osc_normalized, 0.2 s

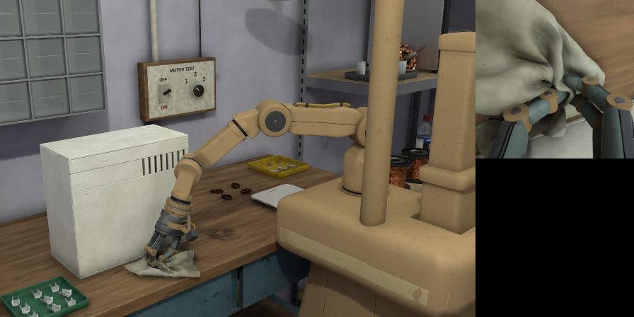R 296 430 10, 8 35 -93, -1 94 35, 0, tips 0 6 119, 10 15 120, -10 12 123. Camera -624 1014 578, 72 -64 -28, -67 -75 0

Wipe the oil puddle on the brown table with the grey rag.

[-0.075, -0.061, 0.000, 0.000, 0.000, 0.000, 1.00, 0.000, 0.000, 0.000, 0.000, 0.000, 0.000, 0.000, 0.000, 0.000]
